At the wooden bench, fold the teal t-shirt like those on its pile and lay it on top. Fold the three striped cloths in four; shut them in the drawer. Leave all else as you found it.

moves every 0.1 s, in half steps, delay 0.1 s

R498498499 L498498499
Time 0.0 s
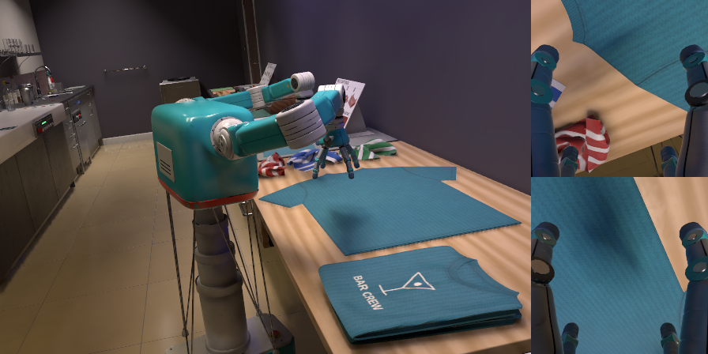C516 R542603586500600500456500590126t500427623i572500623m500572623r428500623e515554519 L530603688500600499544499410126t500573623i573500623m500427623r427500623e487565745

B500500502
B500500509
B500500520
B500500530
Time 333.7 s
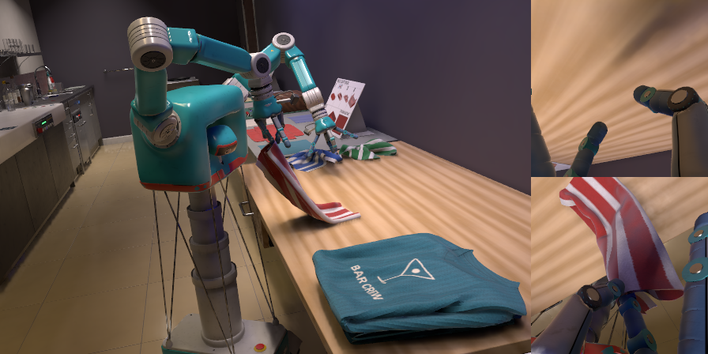C516 R499576579517598507409518463000t500497624i583500619m500507628r424500622e433502536 L555616697528591469496533594039t500526623i596500608m500474623r404500608e517519763

R473542490496500512500
R475544491495500513500
R477544492493500512500
R484542496493500517500e536516501
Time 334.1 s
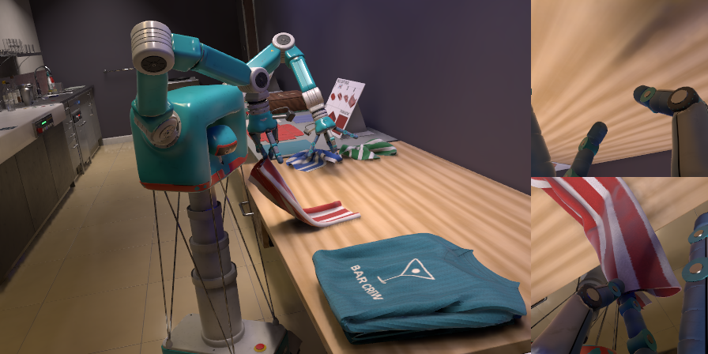C516 R494584577510599504408511462000t500497624i583500619m500507628r424500622e435504534 L555616697528591469496533594039t500526623i596500608m500474623r404500608e517519763

R497538501492500519500
R519528508492500519500
R539516516493500517500
R546512520494500515500
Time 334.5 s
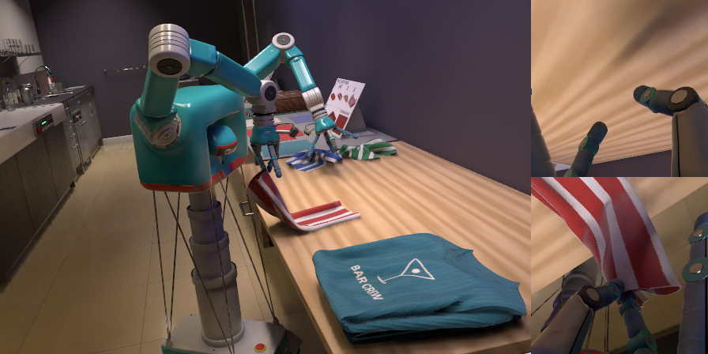C516 R492594576497600499408497462000t500497624i583500619m500507628r424500622e446507537 L555616697528591469496533594039t500526623i596500608m500474623r404500608e517519763

R546512520493500512500
R545514517494500511500
R545518517495500509500
R544522519497500510500
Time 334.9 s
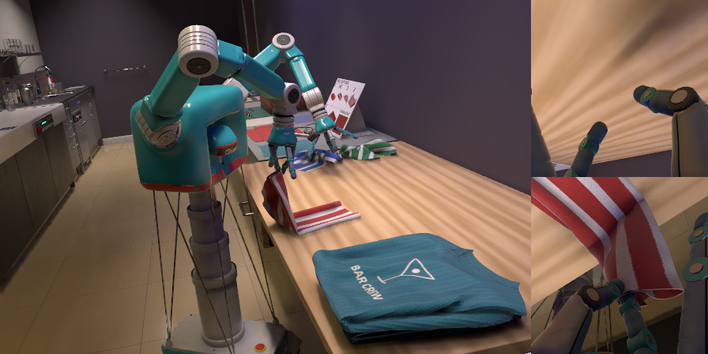C516 R503597581485599494409484463000t500497624i583500619m500507628r424500622e460510546 L555616697528591469496533594039t500526623i596500608m500474623r404500608e517519763

R543522518497500510500
R537520515496500507500
R532518512496500507500
R524514510497500505500
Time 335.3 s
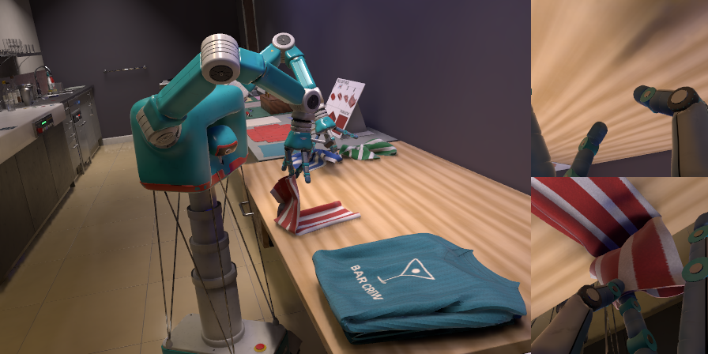C516 R513602585478597491410476463000t500497624i583500619m500507628r424500622e472516553 L555616697528591469496533594039t500526623i596500608m500474623r404500608e517519763

R516510508498500504500
R507504504
hold
hold
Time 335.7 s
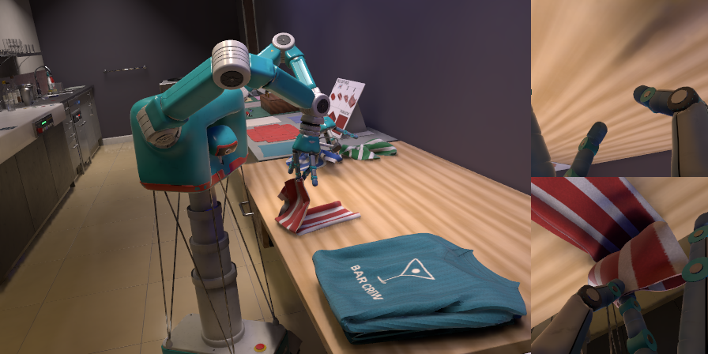C516 R516605586475596490411473464000t500497624i583500619m500507628r424500622e476520556 L555616697528591469496533594039t500526623i596500608m500474623r404500608e517519763

hold
hold
hold
hold
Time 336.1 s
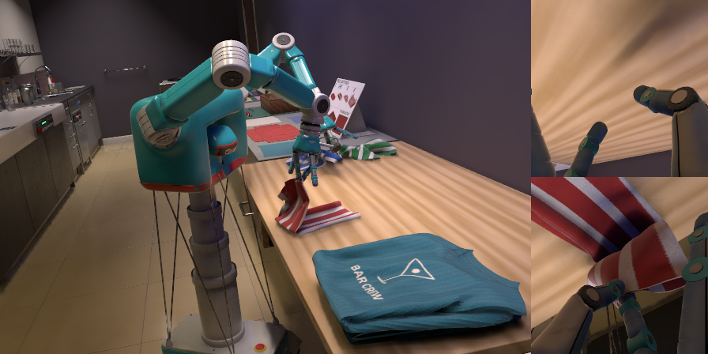C516 R517605586475596490411473464000t500497624i583500619m500507628r424500622e476520556 L555616697528591469496533594039t500526623i596500608m500474623r404500608e517519763

hold
hold
hold
R498496499 B500500501
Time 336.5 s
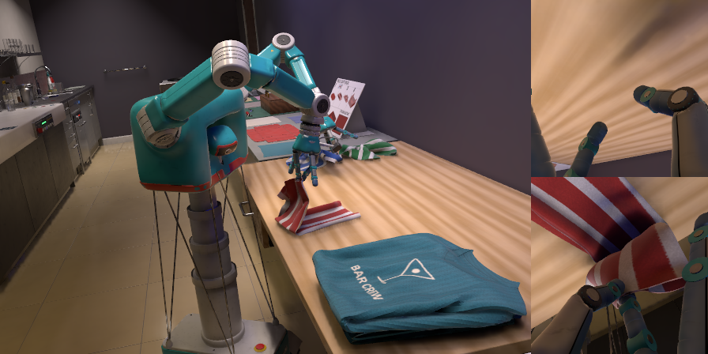C516 R517605586475596490411473464000t500497624i583500619m500507628r424500622e476520556 L555616697528591469496533594039t500526623i596500608m500474623r404500608e517519763

R496496498 L496496503 B500500502
R495498497 L497496505 B500500505
R495498497 L495498509500498500500 B500500508
R495496497500502500500 L494498511 B500500510
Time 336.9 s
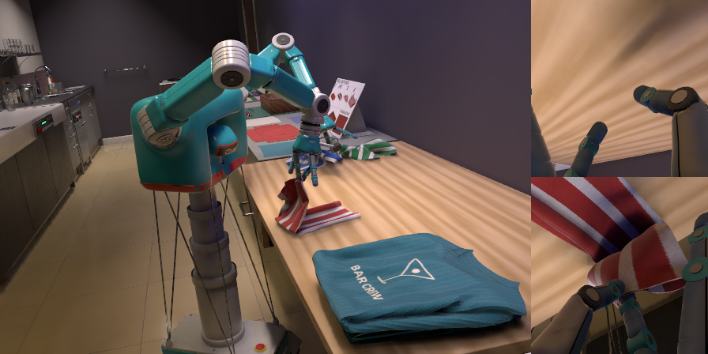C516 R517605586475596490411473463000t500497624i583500619m500507628r424500622e477519556 L555616698528591469496533594039t500526623i596500608m500474623r404500608e516519764

R491496495 L494496511500498500500 B500501511
R490498493500504500500 L495496509 B500501513
R489498490500504500500 L496496507500498500500 B500502515
R486496488499506502500 L497498510 B500502517
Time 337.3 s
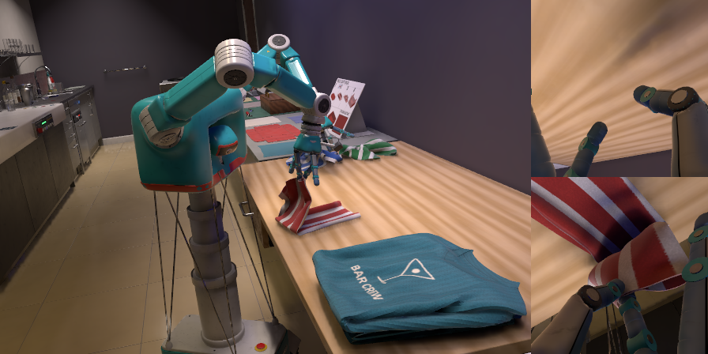C516 R517605587475596489412473462000t500497624i583500619m500507628r424500622e479519556 L553616703530591471492533594039t500526623i596500608m500474623r404500608e511520768

R483496484499506502500 L497498510500498500500 B500503518
R483496484500506500500 L497498510 B500504519
R483498482500506500500 L498496508 B500504520
R481498481500508500500e486488488 L497498510500498500500 B500505521
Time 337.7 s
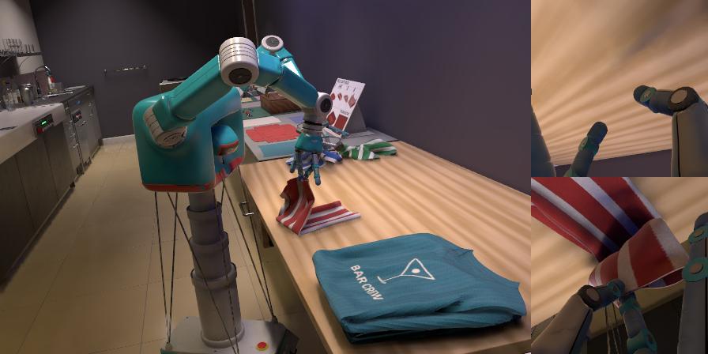C516 R518605588475596489412472461000t500497624i583500619m500507628r424500622e482518555 L550616711532591473485533593039t500526623i596500608m500474623r404500608e504521773

R479496480500508500500e482488486 L498498508e493510512 B499506522
R477496479498508499500 L496498507 B499507522
R475498478498508499500 L497496505 B498508523
R478496477500510500500 L499496506 B498509522
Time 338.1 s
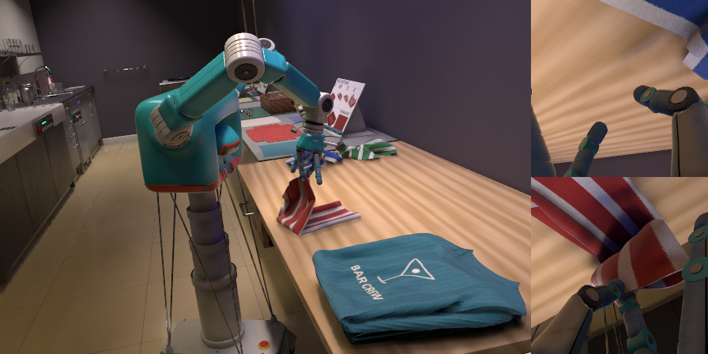C516 R519605589475596488413472460000t500497624i583500619m500507628r424500622e486516554 L546617720533591475478533592039t500526623i596500608m500474623r404500608e494522779

R475498475500510500500 L499496506 B498510525
R475498478500508500500 L498498508 B497511523
R475498475500510500500 L500498504 B496512522
R475496475500510500500 L498496504 B497513525
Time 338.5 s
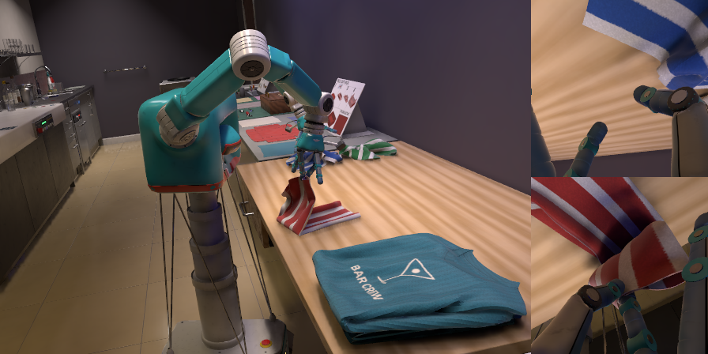C516 R520605589475596488412473460000t500497624i583500619m500507628r424500622e489515552 L542617728535591478472533590039t500526623i596500608m500474623r404500608e485523783

R475496478500508500500 L496496507 B497514525
R477498479499508502500 L501500507 B496515520
R476498474499510502500 L503498499 B496516521
R475496475500510500500 L498494499 B496516522
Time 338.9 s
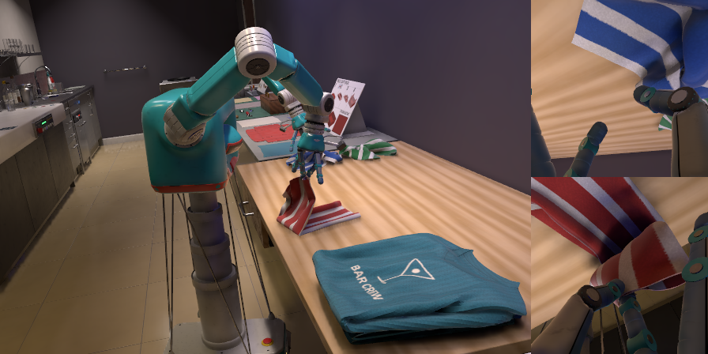C516 R520605589475596488413473460000t500497624i583500619m500507628r424500622e492514550 L537617735536591480466533588039t500526623i596500608m500474623r404500608e476523787

R478496482500508500500 B496518519
R479496480500508500500 L501498503 B496518518
R478496482500506500500 L502498501 B496519517
R480498483500506500500 L501498498500502500500 B496520515
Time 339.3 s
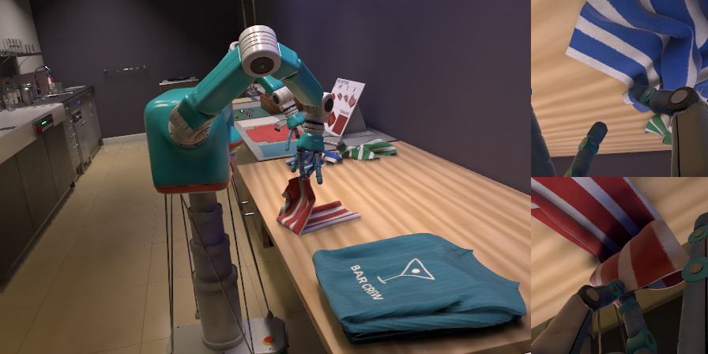C516 R520605588475596489412472461000t500497624i583500619m500507628r424500622e495513547 L532616742538591482460533586039t500526623i596500608m500474623r404500608e468523788

R482498483500506500500 L501498498 B496521514
R484498487500506500500 L503498499 B496521512
R486496488500506500500 L503496499501502498500 B496522510
R488496489500504500500 L504496497 B497522508
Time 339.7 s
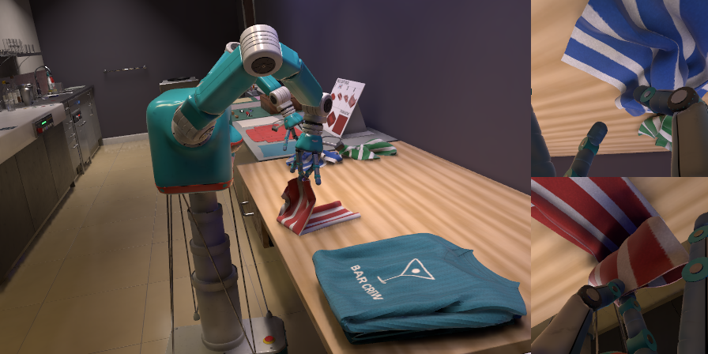C516 R519605588475596489412473461000t500497624i583500619m500507628r424500622e496513545 L530617745538591483458533584039t500526623i596500608m500474623r404500608e464523789

R489498492500504500500 L504496497500502500500 B497523507
R492498494 L505498496
R490496493500502500500 L506496492500502500500
R492496494500502500500 L506496494
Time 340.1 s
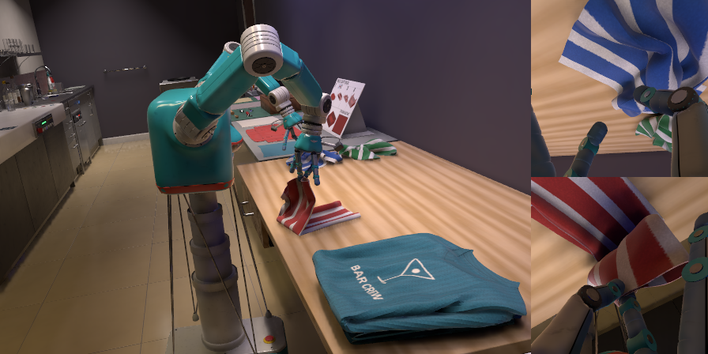C516 R518605587475596489411473462000t500497624i583500619m500507628r424500622e496513544 L529616746538591484458533584039t500526623i596500608m500474623r404500608e463522788

L502498496500502500500
R498498499
hold
hold
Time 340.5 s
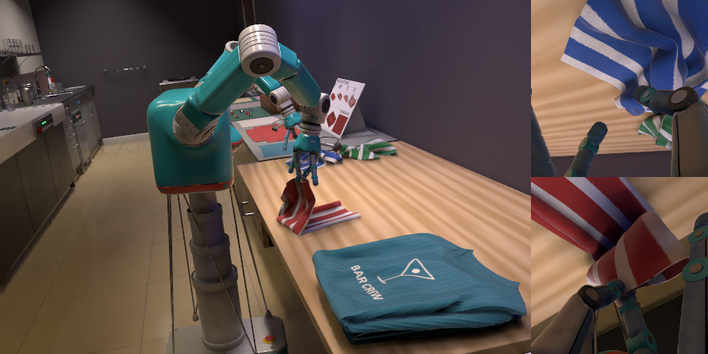C516 R517605586475596490411473463000t500497624i583500619m500507628r424500622e495513543 L530616745538591483459533585039t500526623i596500608m500474623r404500608e464522788

B500500500
R502498501
R512502502499498502500
R518506505498496504500e523520508
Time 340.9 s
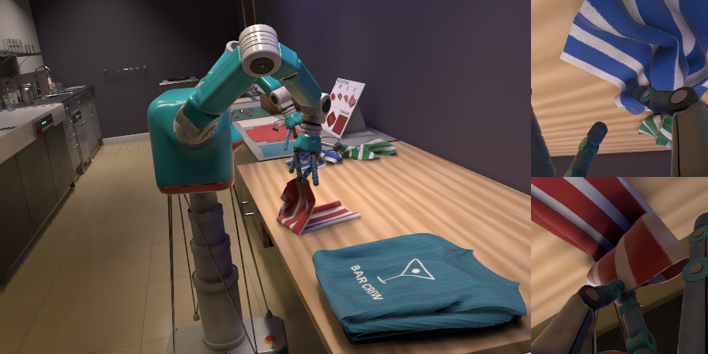C516 R518605586475596490411473463000t500497624i583500619m500507628r424500622e496513543 L531617745538591483459533585039t500526623i596500608m500474623r404500608e465522788

R526510507497494505500e533532511
R536518505495494509500e538538513 L500498500
R539520507495494509500e540538519
R537520508495494509500
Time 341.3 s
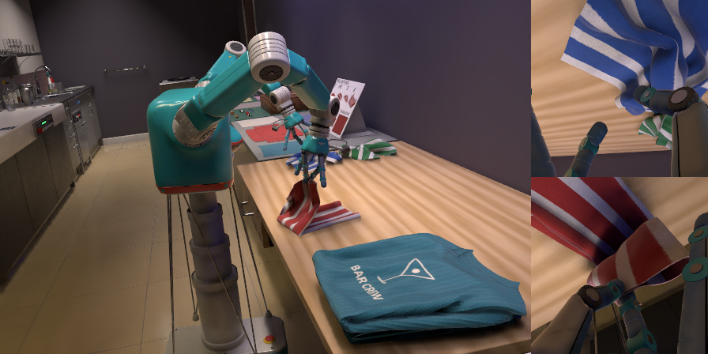C516 R523608587471595487414468461000t500497624i583500619m500507628r424500622e502518546 L530616745538591483459533585039t500526623i596500608m500474623r404500608e464522788

R535520507495494509500
R535522507496494507500
R535524507496496507500
R532526508495498509500
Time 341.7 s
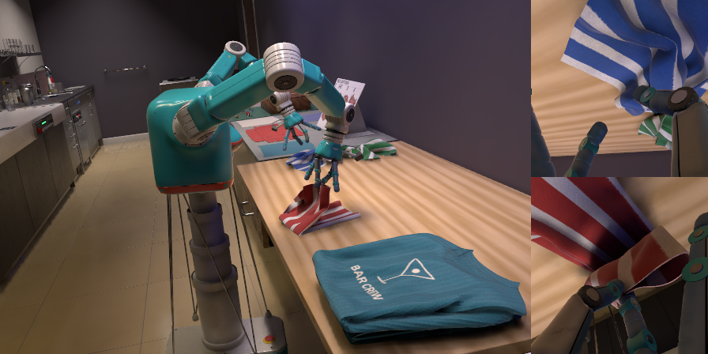C516 R531613589465592482418461458000t500497624i583500619m500507628r424500622e510525552 L530616745538591483459533585039t500526623i596500608m500474623r404500608e464522788

R530528511495498509500
R529528513496498507500
R527530514496500507500
R524530515494500506500
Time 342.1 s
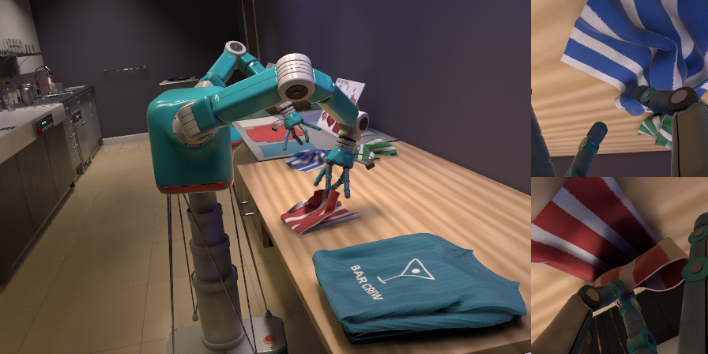C516 R538619592459589479422454458000t500497624i583500619m500507628r424500622e516533560 L530616745538591483459533585039t500526623i596500608m500474623r404500608e464522788

R521528516494500506500
R518522514497500505500
R511516508498500504500
R507510504499500502500
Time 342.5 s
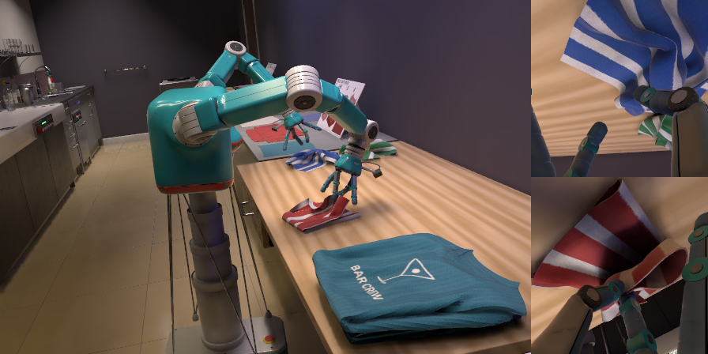C516 R543625595455586476424449460000t500497624i583500619m500507628r424500622e521541568 L530616745538591483459533585039t500526623i596500608m500474623r404500608e464522788

hold
hold
hold
hold
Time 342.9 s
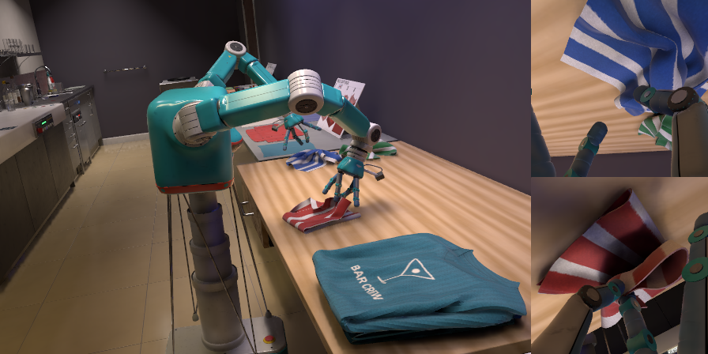C516 R544627596453585476425447460000t500497624i583500619m500507628r424500622e522543569 L530616745538591483459533585039t500526623i596500608m500474623r404500608e464522788

hold
R498498499499500502500
hold
hold
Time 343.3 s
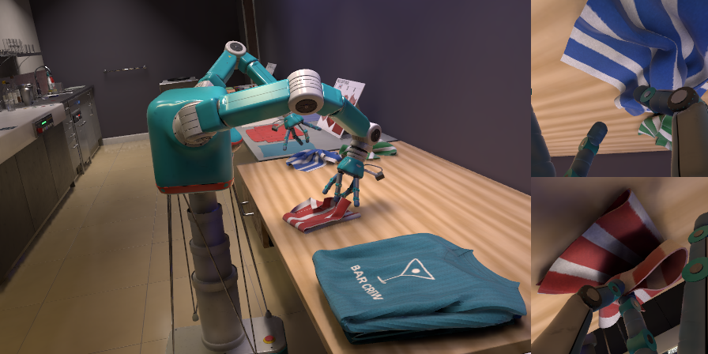C516 R544627595453585475425447460000t500497624i583500619m500507628r424500622e522543569 L530616745538591483459533585039t500526623i596500608m500474623r404500608e464522788

hold
hold
R499500502498502499500
R503504504496504500500
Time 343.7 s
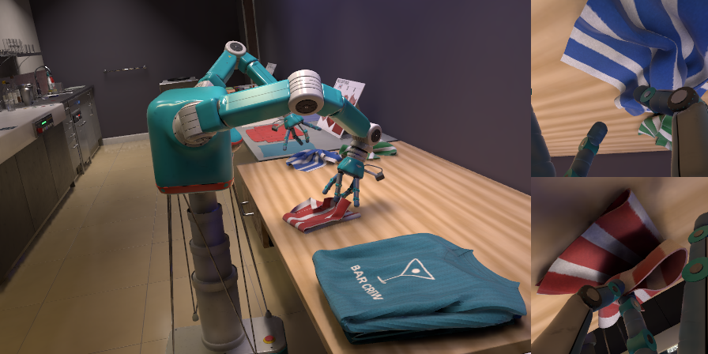C516 R544627595453585475425447460000t500497624i583500619m500507628r424500622e522543569 L530616745538591483459533585039t500526623i596500608m500474623r404500608e464522788

R505510503494506503500
R505514503494506503500
R505516503494508503500t500531473
R507518504492508503500
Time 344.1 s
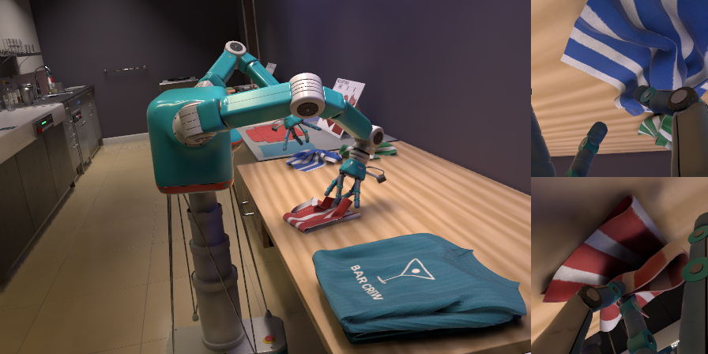C516 R545629596451583474424444465000t500499623i583500619m500508628r424500622e523546572 L530616745538591483459533585039t500526623i596500608m500474623r404500608e464522788

R504512505495506502500
R502506501
R500500500498502499500 L498496499
hold
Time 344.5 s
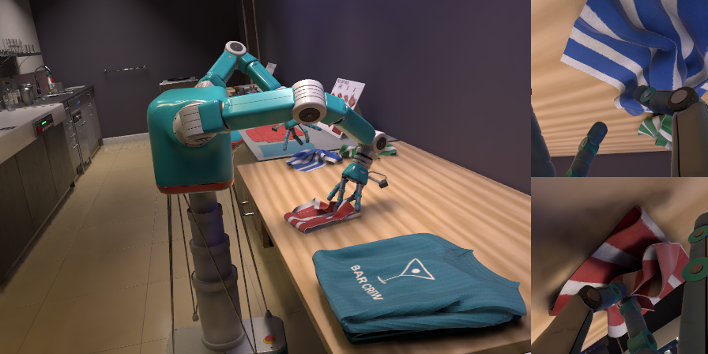C516 R546633597448581473424442471000t500499623i583500619m500509629r424500622e524550575 L530616745538591483459533585039t500526623i596500608m500474623r404500608e464522788

hold
hold
R498498499m500448451
Rt500521482i504500497m500455464r496500499
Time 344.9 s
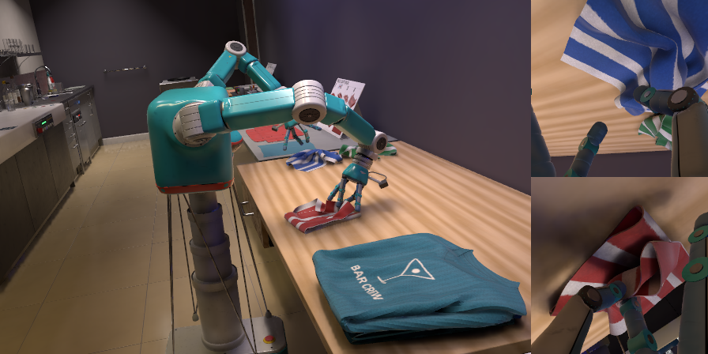C516 R547633597448581473424442472000t500499623i583500619m500508629r424500622e524551576 L530616745538591483459533585039t500526623i596500608m500474623r404500608e464522788

Rt500500495i507500495m500477483r487500493
Rt500479500i512500491m500503493r482500488
Rt500475501m500520495
Rt500474501i507500494m500525494r490500492
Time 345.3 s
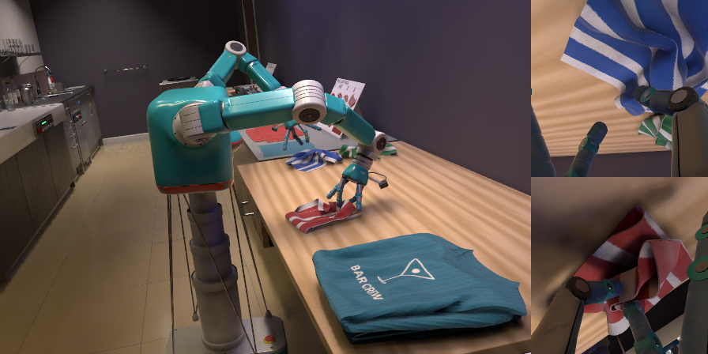C516 R547633597448581473424442472003t500489622i590500614m500506624r411500614e524551576 L530616745538591483459533585039t500526623i596500608m500474623r404500608e464522788

Rt500487500i503500497m500521499r495500496
Rt500497500i503500497m500508500
Rt500502501m500501502
hold
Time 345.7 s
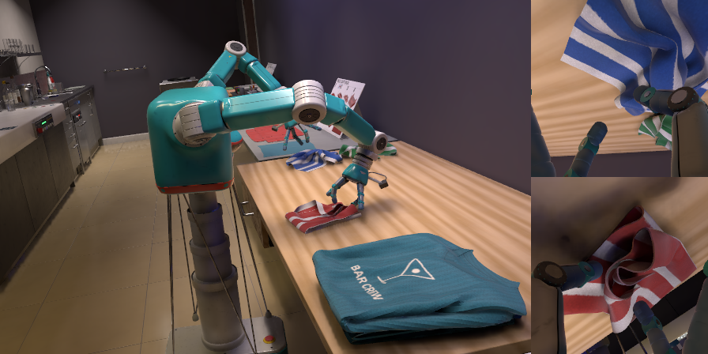C516 R547633597448581473424442472043t500471623i595500609m500528622r404500609e524551576 L530616745538591483459533585039t500526623i596500608m500474623r404500608e464522788

hold
hold
hold
hold
R497490496502500496500t500501500m500499500
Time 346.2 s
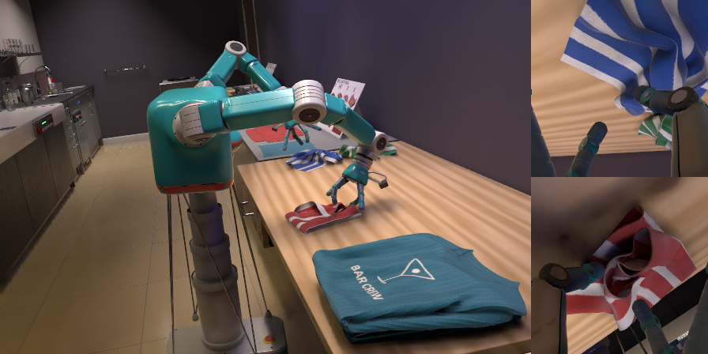C516 R547633597448581473424442472040t500473623i596500608m500527623r404500608e524551576 L530616745538591483459533585039t500526623i596500608m500474623r404500608e464522788

R495480493506498492500t500503500m500497500
R491472486509498487500t500505498i499500501m500492497r501500501
R489468483512500481500t500503500i500500501m500497500r499500500
R483468482515500476500t500505498m500494498r500500501
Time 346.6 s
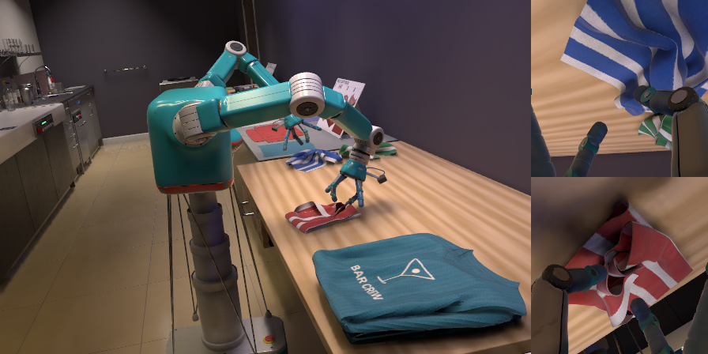C516 R546630595453585475421447469035t500476623i596500608m500524623r404500609e522545571 L530616745538591483459533585039t500526623i596500608m500474623r404500608e464522788

R478472482517498473500t500511495i496500504m500485493r504500504e465438438
R474484484518498471500t500502500i499500500m500498500r501500500e463448442
R470496489516498470500t500505498i499500500m500492497r501500501e461462441
R466508491515498472500t500496503i503500497m500506504r498500498
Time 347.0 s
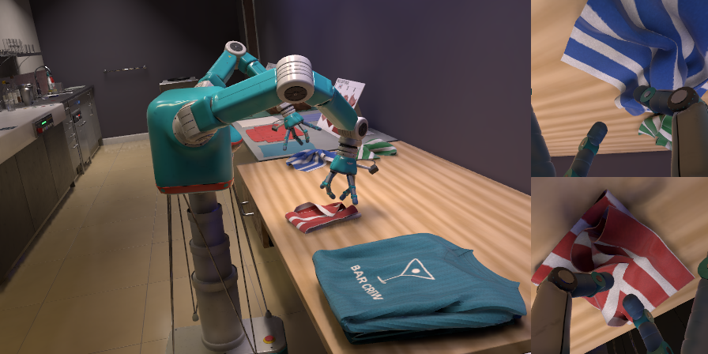C516 R542625591474596487412471462018t500483621i593500611m500515620r406500610e515533557 L530616745538591483459533585039t500526623i596500608m500474623r404500608e464522788

R464514490513496475500t500500501i502500499m500500501r499500499e467492446
R468516492514496473500t500508496i499500501m500488494r502500501e468504445
R474516498514498473500t500500501i501500500m500501501r498500499e471510448
R487512511509498482500t500508497i498500502m500489495r498500499e491512479
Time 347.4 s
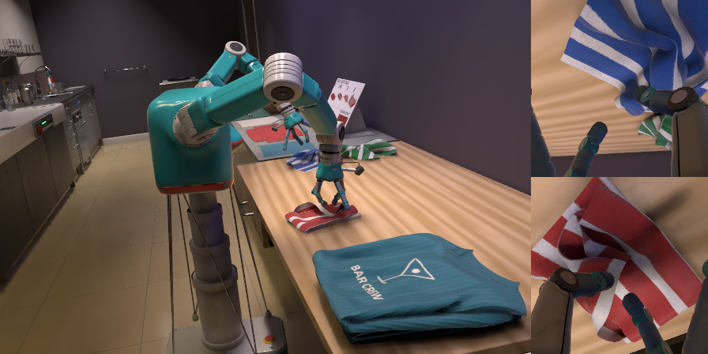C516 R535629589495600497410494458010t500487620i595500610m500510619r408500612e508530545 L530616745538591483459533585039t500526623i596500608m500474623r404500608e464522788

R501508528t500496504i502500498m500508505r496500496
R510504537t500502499i499500501m500496499r499500499
R512500538t500495503i501500499m500508504r497500498
R510498537
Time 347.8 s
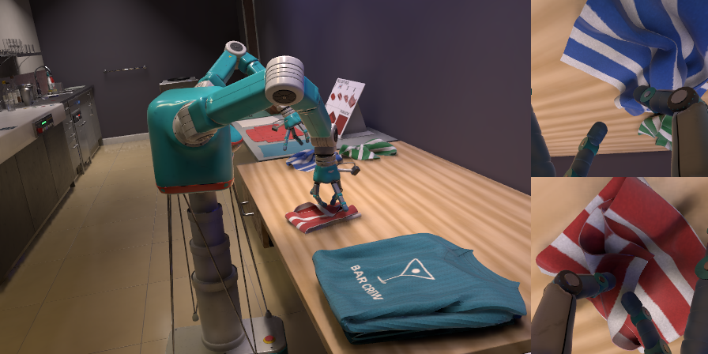C516 R536631596500600500410500457011t500487621i594500611m500511620r407500611e509532545 L530616745538591483459533585039t500526623i596500608m500474623r404500608e464522788

R509498539r497500498
R513498539
R513498539
R512496538
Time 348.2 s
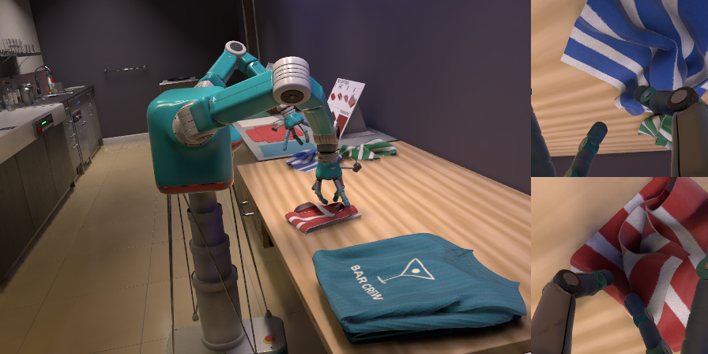C516 R539631604500600500410500457020t500483623i595500610m500516623r404500609e513533552 L530616745538591483459533585039t500526623i596500608m500474623r404500608e464522788

R510496537r499500499
R510496537
R509496539m500501501
R505494539
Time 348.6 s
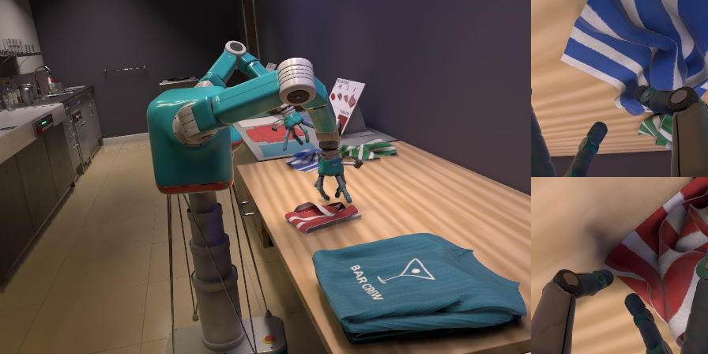C516 R541631611500600500410500457020t500483623i595500610m500516623r405500610e516534558 L530616745538591483459533585039t500526623i596500608m500474623r404500608e464522788

R500490538t500498500m500502500
R497478532m500502500
R496468525t500497500m500503500
R494464520e495476513
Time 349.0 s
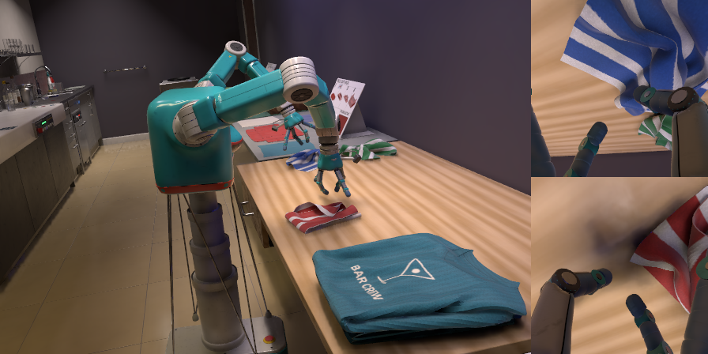C516 R542629619500600500410500457023t500482623i595500610m500518623r405500610e518534564 L530616745538591483459533585039t500526623i596500608m500474623r404500608e464522788

R494462515t500498500m500502500
R495462513
R495466509t500499500m500502500
R495474504t500499500m500501500
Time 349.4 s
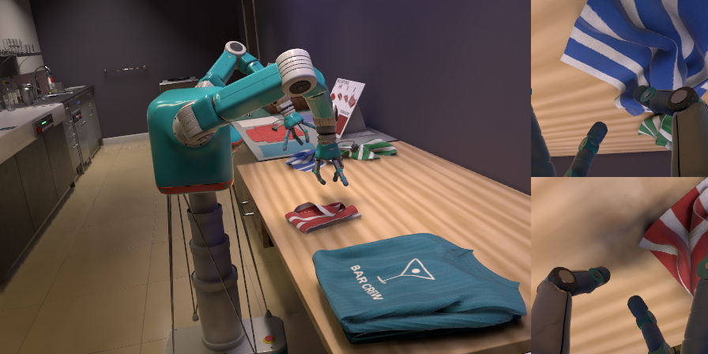C516 R540621623500600500410500457028t500479623i595500610m500521623r405500610e517529566 L530616745538591483459533585039t500526623i596500608m500474623r404500608e464522788

R496482503
R498490504
hold
hold
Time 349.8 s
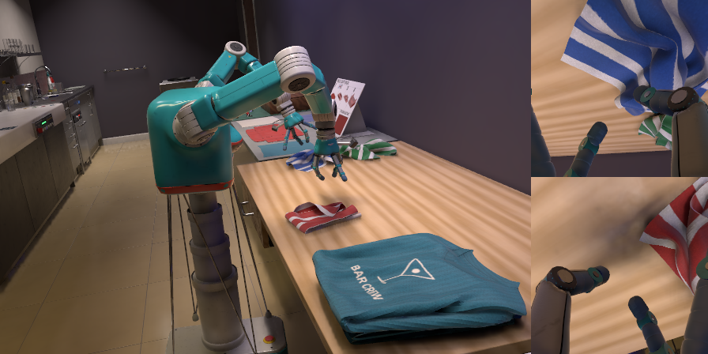C516 R540618624500600500410500457029t500478623i595500610m500521623r405500610e516527566 L530616745538591483459533585039t500526623i596500608m500474623r404500608e464522788

hold
L498494508504506502500t500501500m500499500
L495490518505514503500e485504508
L493486526510522503500e475514516
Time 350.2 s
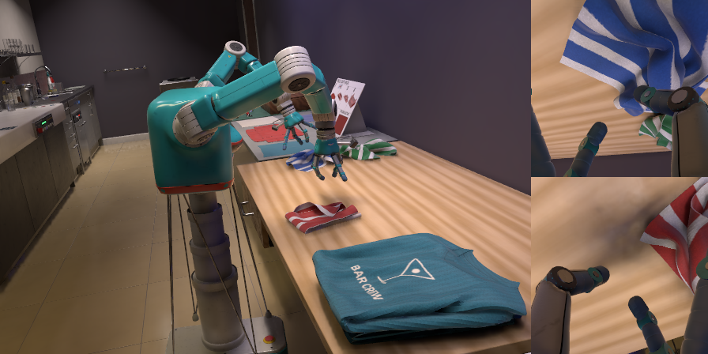C516 R540618624500600500410500457030t500478623i595500610m500521623r405500610e516527566 L530616745537591484460532586040t500526623i596500608m500474623r404500608e464522788

R498496499 L492482532512528504500t500501500m500499500e472518519
L491484534512532507500e475520518
R498498499 L489486533514532507500t500501500m500498500e478520516
L489486533514534507500m500499500e482516513
